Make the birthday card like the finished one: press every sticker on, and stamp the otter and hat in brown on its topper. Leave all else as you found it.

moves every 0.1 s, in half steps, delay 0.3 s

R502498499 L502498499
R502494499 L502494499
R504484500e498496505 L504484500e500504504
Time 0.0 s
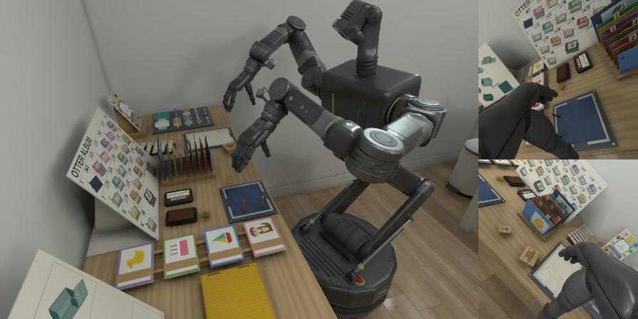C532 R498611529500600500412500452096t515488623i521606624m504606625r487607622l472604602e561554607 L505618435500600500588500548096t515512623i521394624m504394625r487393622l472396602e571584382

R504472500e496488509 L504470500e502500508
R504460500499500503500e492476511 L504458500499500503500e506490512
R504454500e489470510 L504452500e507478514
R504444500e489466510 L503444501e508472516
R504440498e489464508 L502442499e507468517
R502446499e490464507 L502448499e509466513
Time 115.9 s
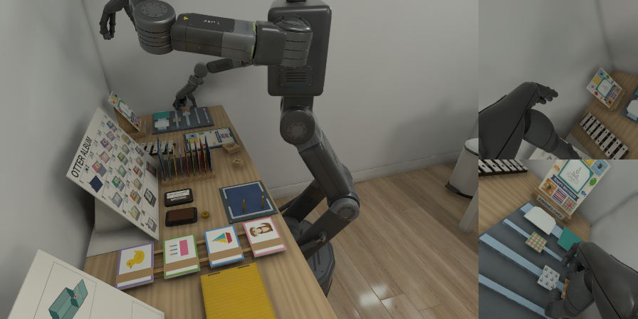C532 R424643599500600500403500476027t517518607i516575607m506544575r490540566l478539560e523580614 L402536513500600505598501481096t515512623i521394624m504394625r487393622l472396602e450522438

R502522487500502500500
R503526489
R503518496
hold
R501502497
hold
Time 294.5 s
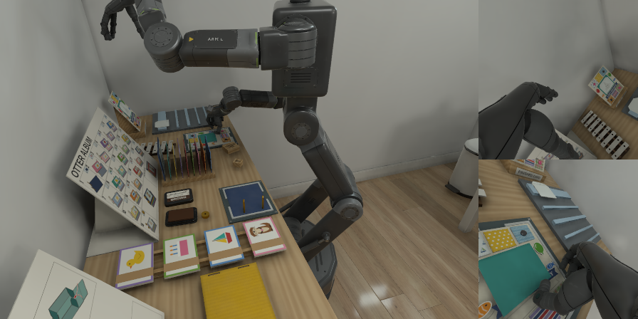C532 R466649549495600505433493574019t540523605i517570607m507543574r490541566l478539560e556617562 L404536510499600506598502483096t515512623i521394624m504394625r487393622l472396602e452535444

Rt509501496
Rt509501496
Rt509501496
R502502499499500503500
R503510501495498507500
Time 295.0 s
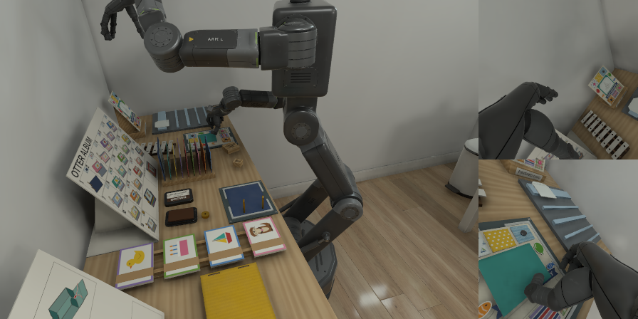C532 R466649549495600505433493574018t555524599i517570607m507543574r490541566l478539560e556617562 L404536510499600506598502483096t515512623i521394624m504394625r487393622l472396602e452535444

R503516501493498508500t501500499
R503512501496500505500
R502506499
R499502498
R501502497
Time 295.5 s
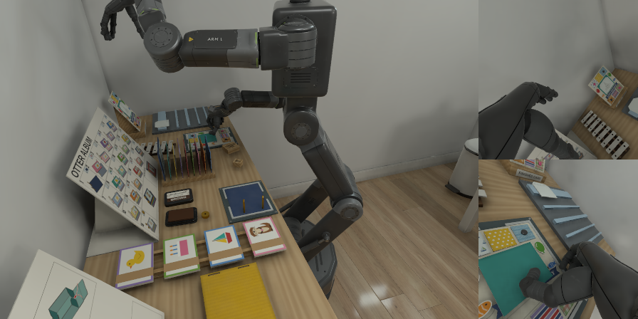C532 R466652549492600502433493574017t563525596i517570607m507543574r490541566l478539560e559616563 L404536510499600506598502483096t515512623i521394624m504394625r487393622l472396602e452535444

hold
hold
R502496499
R502490499500502500500
R499490498503512501500
R495494496505524502500e476506481
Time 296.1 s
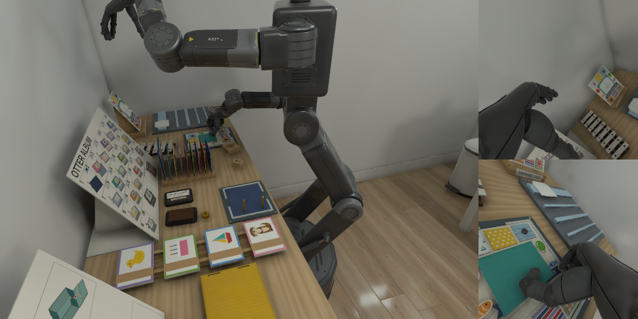C532 R466652549491600502433493574017t563525595i517569607m507543574r490541566l478539560e559616563 L404536510499600506598502483096t515512623i521394624m504394625r487393622l472396602e452535444

R495498494506532503500e466506482
R495500496509534504500e467506476
R495500496508532503500
R496500497506532503500
R496498497507534505500
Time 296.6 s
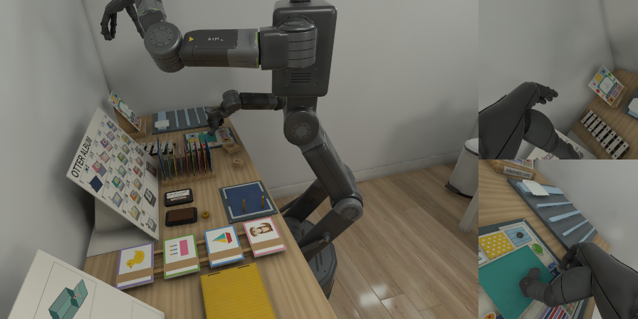C532 R465651549490599506447489584017t563525595i517570607m507543574r490541566l478539560e553618558 L404536510499600506598502483096t515512623i521394624m504394625r487393622l472396602e452535444

R498498496507534505500
R495498496508532503500
R495500496506530503500
R496504497505520502500
R500508500
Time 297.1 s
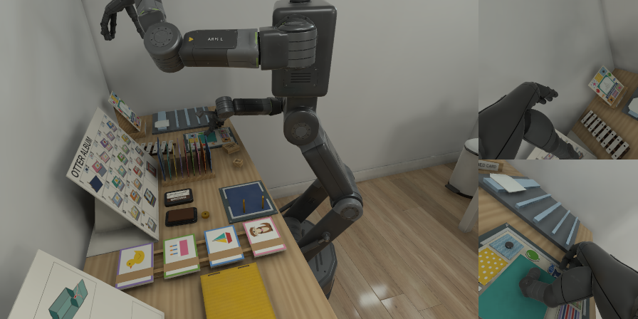C532 R464651548490598516474482595017t563525595i517570607m507543574r490541566l478539560e547618547 L404536510499600506598502483096t515512623i521394624m504394625r487393622l472396602e452535444

hold
R503504501
R502502499
hold
hold
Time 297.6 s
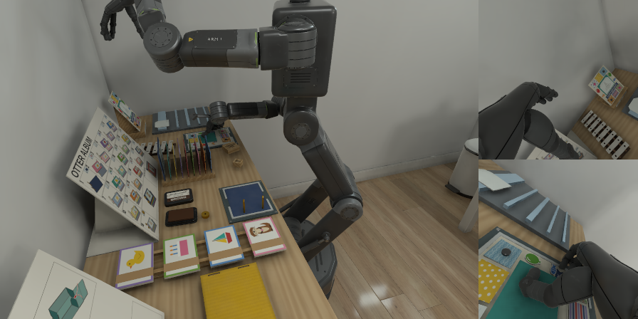C532 R463653548491598520485479597017t563525595i517570607m507543574r490541566l478539560e545618544 L404536510499600506598502483096t515512623i521394624m504394625r487393622l472396602e452535444

R504498498
R504498495
R506498495
R506498495
hold
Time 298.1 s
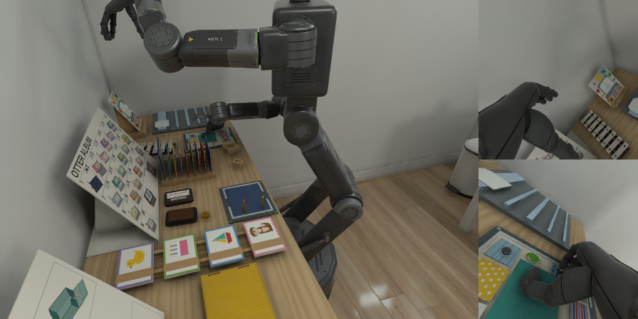C532 R464653548491598520485479597017t563525595i517570607m507543574r490541566l478539560e545618544 L404536510499600506598502483096t515512623i521394624m504394625r487393622l472396602e452535444

R503498496
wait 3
R503498496
R504498495
R506498495
R506498495
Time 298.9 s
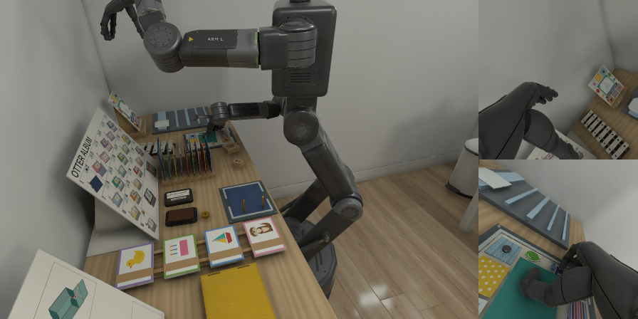C532 R464653547491598520485479597017t563525595i517571608m507543574r490541566l478539560e545618543 L404536510499600506598502483096t515512623i521394624m504394625r487393622l472396602e452535444

hold
hold
hold
R504498495
R505498493
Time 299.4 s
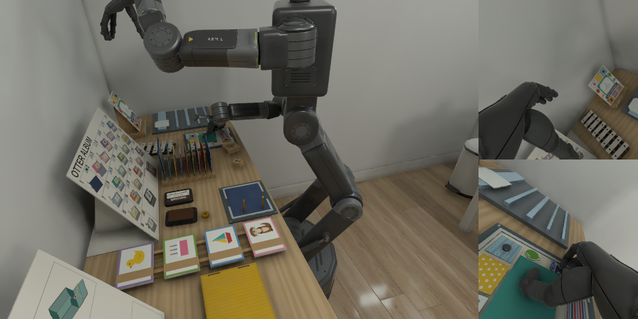C532 R465653547491598520485479597018t563525595i517573608m507543574r490541566l478539560e546618543 L404536510499600506598502483096t515512623i521394624m504394625r487393622l472396602e452535444

hold
R505500493
hold
hold
hold
R506500495
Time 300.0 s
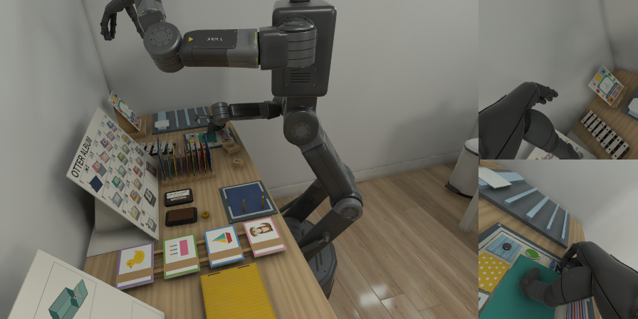C532 R465653546491598520484479597019t563525595i517575609m507543574r490541566l478539560e546618543 L404536510499600505598502483096t515512623i521394624m504394625r487393622l472396602e452535444

R509500495
R512500496
R512500498
hold
hold
hold
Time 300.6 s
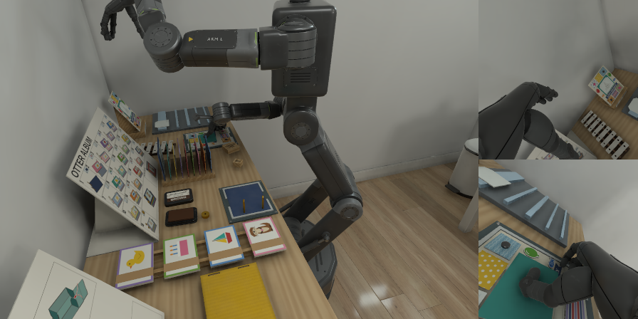C532 R466653546491598520484479597019t563525595i517575609m507543574r490541566l478539560e547618543 L404536510499600506598502483096t515512623i521394624m504394625r487393622l472396602e452535444

R502498504e498500510
R498496510
R497490511
R491484505
R474484489e467500497
R457488473e444498500
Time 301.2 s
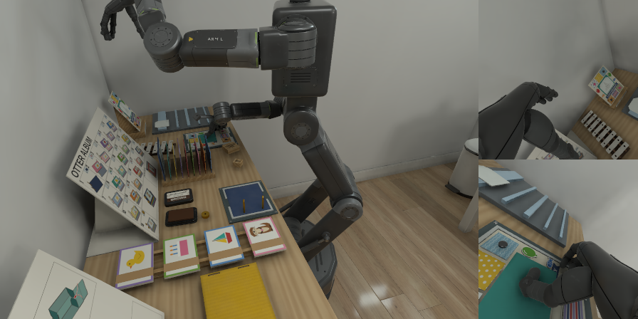C532 R466653547491598520484479597017t563525595i517571608m507543574r490541566l478539560e547618544 L404536510499600506598502483096t515512623i521394624m504394625r487393622l472396602e452535444

R457496469e443496498
R466502475e454494499
R483502484e476496501
R495500494
hold
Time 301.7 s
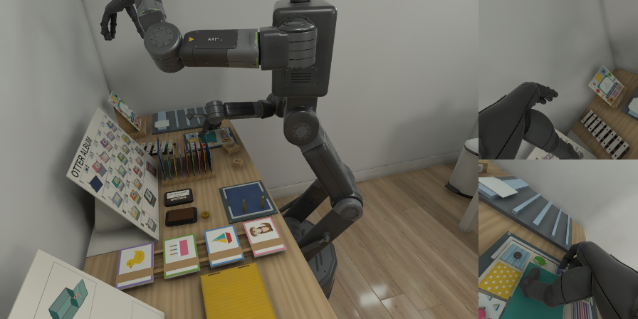C532 R458651543491598520485479597017t563525595i517570608m507543574r490541566l478539560e536618544 L404536510499600506598502483096t515512623i521394624m504394625r487393622l472396602e452535444

hold
hold
hold
R503484501
R504468498497500499500
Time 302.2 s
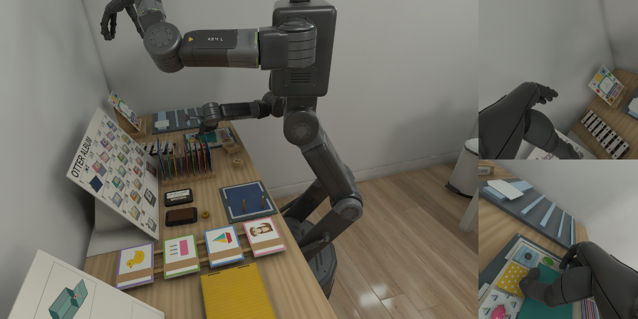C532 R457651542491598520485479597017t563525595i517570608m507543574r490541566l478539560e535617544 L404536510499600506598502483096t515512623i521394624m504394625r487393622l472396602e452535444

R504460487488496495500
R504462473479494491500e486498498
R506464468473492487500e486498487
R506466468475492486500e494498467
R507478478484496490500e501498468
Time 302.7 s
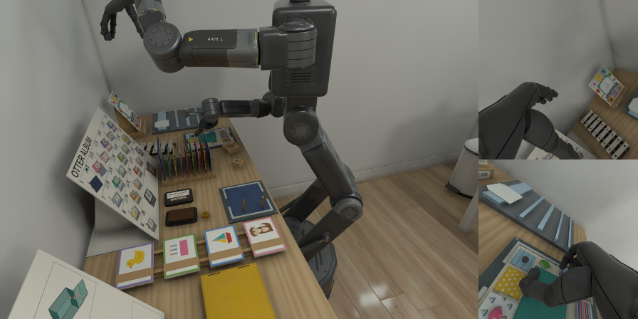C532 R457646540493599515483484597017t563525595i517570608m507543574r490541566l478539560e534617544 L404536510499600506598502483096t515512623i521394624m504394625r487393622l472396602e452535444

R504490491494498497500e502498483
Re501500497
hold
hold
hold
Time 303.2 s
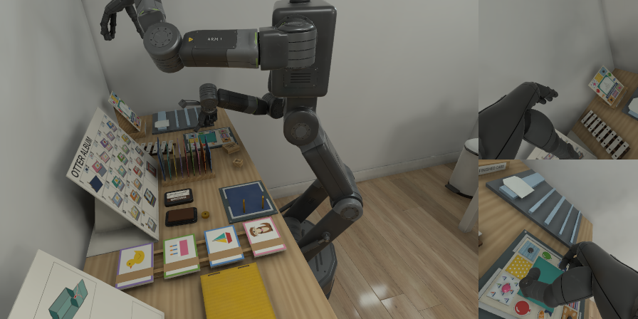C532 R458640534500600500478500598017t563525595i517570608m507543574r490541566l478539560e533617539 L404536510499600506598502482096t515512623i521394624m504394625r487393622l472396602e452535444

hold
Rt499498505i499503506
Rt496488517i498514515
Rt476475526i498527516
Rt464469522i499530508
Rt462475511
Rt477488502i501508499
